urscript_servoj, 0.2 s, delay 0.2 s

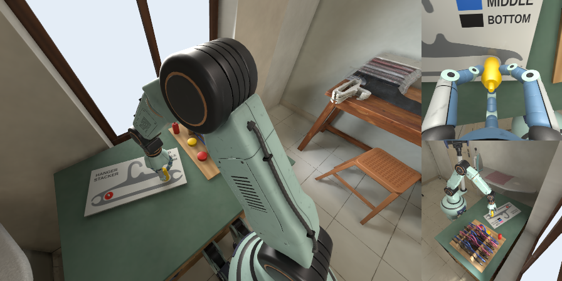R joints -15 23 106 -3 40 156, 437 124 69, 0 1 -100, -76 -65 -1, 30, tips 0 -24 146, 20 11 146, -20 12 146. Torso joints 182. Base. Camera 40 162 668, 52 -40 -75, -61 -80 0
servoj([-0.2609, 0.4011, 1.8535, -0.0583, 0.7042, 2.7282])
rq_move(201)
set_thumb([0.000, -0.024, 0.146])
set_index([0.020, 0.011, 0.146])
set_middle([-0.020, 0.012, 0.146])
set_torso([0.182])
set_base([0.000, 0.000, 0.0000])

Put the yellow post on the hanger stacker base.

servoj([-0.2654, 0.4068, 1.8541, -0.0698, 0.7019, 2.9472])
rq_move(227)
set_thumb([0.000, -0.013, 0.141])
set_index([0.006, 0.004, 0.139])
set_middle([-0.009, 0.003, 0.141])
set_base([0.000, 0.000, 0.0001])
